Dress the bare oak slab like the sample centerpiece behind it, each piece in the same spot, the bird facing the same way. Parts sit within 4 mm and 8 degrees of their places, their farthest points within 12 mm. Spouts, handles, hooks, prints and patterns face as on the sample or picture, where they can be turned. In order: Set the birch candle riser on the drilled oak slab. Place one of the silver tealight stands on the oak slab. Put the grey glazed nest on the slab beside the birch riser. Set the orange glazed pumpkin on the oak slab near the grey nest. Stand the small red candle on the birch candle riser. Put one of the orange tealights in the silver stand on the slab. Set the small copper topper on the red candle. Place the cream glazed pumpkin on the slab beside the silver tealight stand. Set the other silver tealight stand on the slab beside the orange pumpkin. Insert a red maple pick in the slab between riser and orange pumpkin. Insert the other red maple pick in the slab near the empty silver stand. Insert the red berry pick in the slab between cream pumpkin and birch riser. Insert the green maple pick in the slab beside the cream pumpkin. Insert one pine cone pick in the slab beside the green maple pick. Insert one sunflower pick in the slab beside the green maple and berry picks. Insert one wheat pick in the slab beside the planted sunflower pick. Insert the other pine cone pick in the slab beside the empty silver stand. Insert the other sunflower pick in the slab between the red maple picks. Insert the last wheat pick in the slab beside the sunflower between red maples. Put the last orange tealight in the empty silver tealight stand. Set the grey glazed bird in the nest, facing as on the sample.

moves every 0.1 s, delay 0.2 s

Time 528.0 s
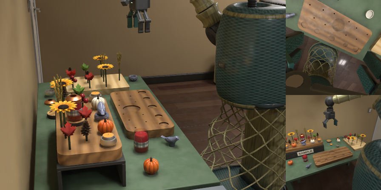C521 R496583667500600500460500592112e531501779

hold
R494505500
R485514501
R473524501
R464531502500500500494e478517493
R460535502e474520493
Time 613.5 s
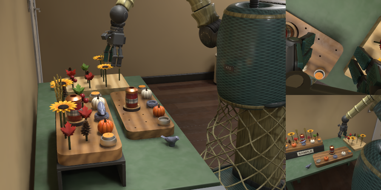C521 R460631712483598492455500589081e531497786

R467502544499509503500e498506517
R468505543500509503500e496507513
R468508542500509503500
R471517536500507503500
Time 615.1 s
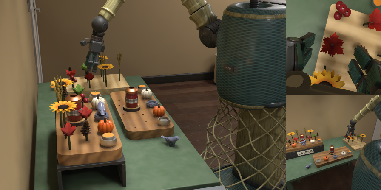C521 R431650745475597494477500597081e515509791

R496517499
R499509499
R500503499
hold
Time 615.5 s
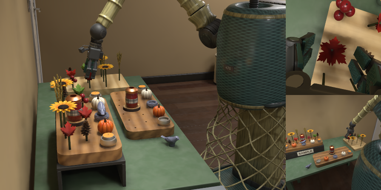C521 R428659745475597494477500597081e510512787

hold
R500499500500500501460
R501499500500500501460
R501499499500500500460
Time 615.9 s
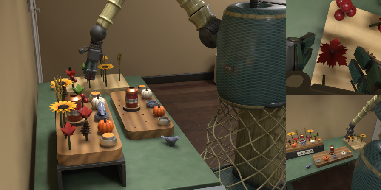C521 R428659745475597494477500597081e510512787

R501500500500500500460
R500500500500500500490
R500500500500500500490
R500500500500500500490
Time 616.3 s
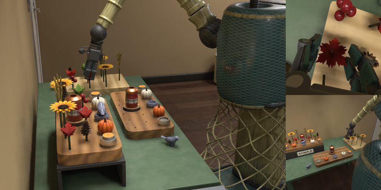C521 R428659744474596494477500597058e510512786

R501500500
hold
hold
hold
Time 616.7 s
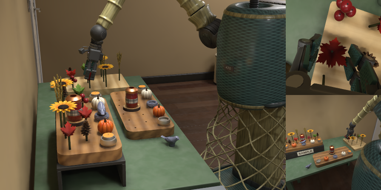C521 R428659744474596494477500597058e510512787

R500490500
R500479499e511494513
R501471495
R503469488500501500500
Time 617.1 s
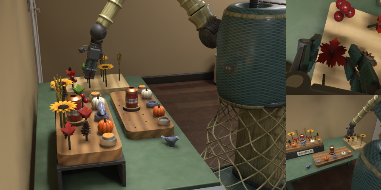C521 R428655744475597494477500597058e513510789

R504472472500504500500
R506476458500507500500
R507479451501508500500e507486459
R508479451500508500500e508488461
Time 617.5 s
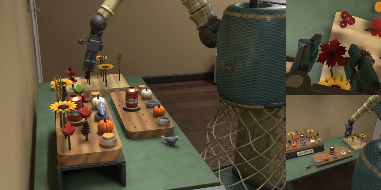C521 R430643733474596495483500598057e518504782

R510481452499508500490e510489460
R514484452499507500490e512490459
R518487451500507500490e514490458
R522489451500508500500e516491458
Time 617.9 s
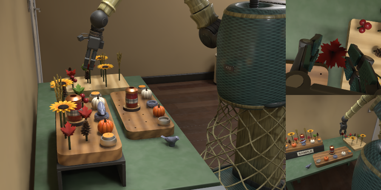C521 R435635712474597499495500600056e523499763

R525492453500508500500
R527494455499508500500
R529496457499507500500
R530497458500507500500
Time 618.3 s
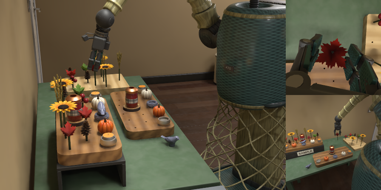C521 R445631691474596502507500600056e532495744

R531499459500508499500e520498464
R533500458500508499500e520499467
R533501459499507500500e523500466
R535501460499507500500e525501466
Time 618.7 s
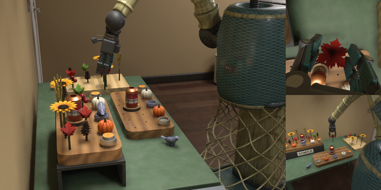C521 R459630673474597506519499598056e542494726

R538502462500508500500e526501468
R539504466500508500500e527502469
R542508473500509499500
R546512481499509499500
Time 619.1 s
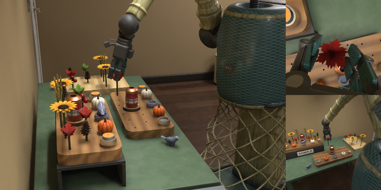C521 R476632656475596509531500595056e554494711

R547516491499508500500
R545518501500507500500e523499490
R532518504500505499500e506500498
R518518504e497502497
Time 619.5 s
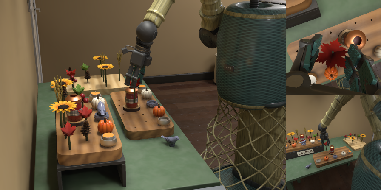C521 R496638652476596511542500591056e568495702

R507512501500501499500e496502497
hold
hold
hold
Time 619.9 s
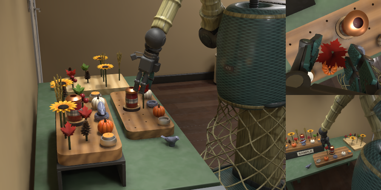C521 R501644653477597512545500589056e567496701

R500506500499500501500
R501512500498500503500e500503494
R502513499497500504500e499504494
R502512499e499504494
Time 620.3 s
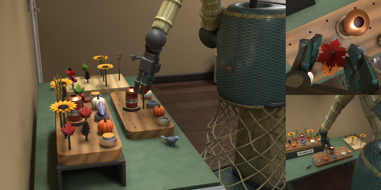C521 R501646653475596511545502589056e567496699

R500510500499500501500e498504494
R498508501
R499506500
R500504500
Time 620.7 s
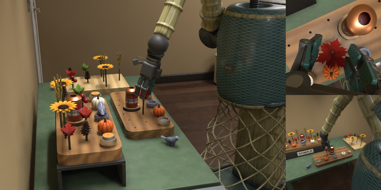C521 R501651653473596509545505589056e566498697

R500502500
hold
hold
R500505500e497502498
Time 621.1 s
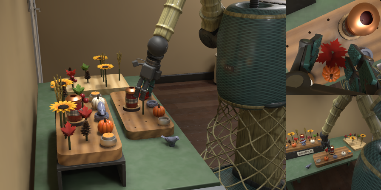C521 R501652653473596509545505589056e566499696

R501510500e493504495
R501513500e492505495
R500511500e492505496
R500507500e495504497
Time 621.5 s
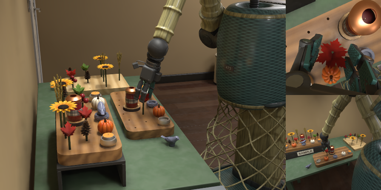C521 R501656653473596509545505589055e563500694

R500503500500500500522
hold
hold
hold
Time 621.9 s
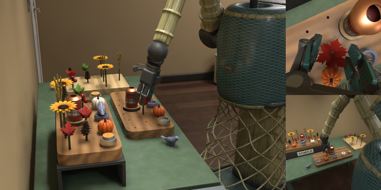C521 R501658653473596509545505589073e562501693

R500498500
R500487500
R499475502
R489468512
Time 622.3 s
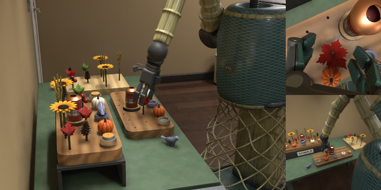C521 R501655653473596509545504589078e563500695

R478470525500501500503e490483537
R469477534500502499500
R465484538500502499500
R465487539501502500500
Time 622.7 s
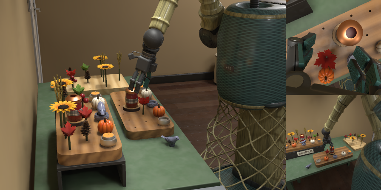C521 R492643662473596509546505589081e559493710

R465488540501502500500e481495531
R464489540501502500500e478497532
R463492541501502500500e480498530
R463494540501502500500e481500527
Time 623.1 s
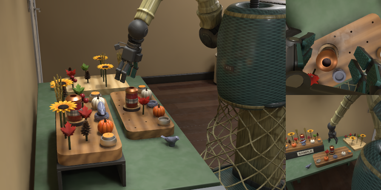C521 R476638680475596510549504587081e550491725

R464494540501502500500e480502527
R464496541501502500500e480503526
R463497541501502500500e480504525
R463499541501502500500e480506525
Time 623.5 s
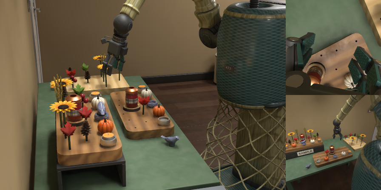C521 R460635697476596511551503586081e540492738

R463500540501502500500e479507525
R463501540501502500500e479509524
R463502540501502501500e479510524
R464504541501502501500e479511523
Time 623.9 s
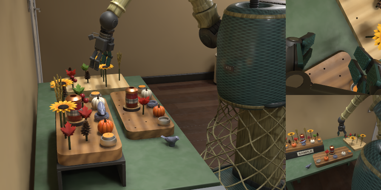C521 R443635715477597512554502584081e530495751

R464505541501502500500e478512522
R464507540501502500500e478515522
R463508539501502500500
R464509539
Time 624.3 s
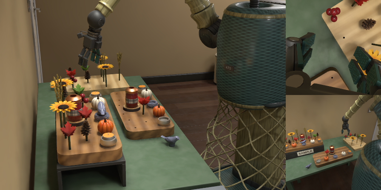C521 R427638733478597514556501583081e520501762

R465511539500502500500e477518522
R465512539e477520523
R466512537501502501500e479521520
R475514528e483518512
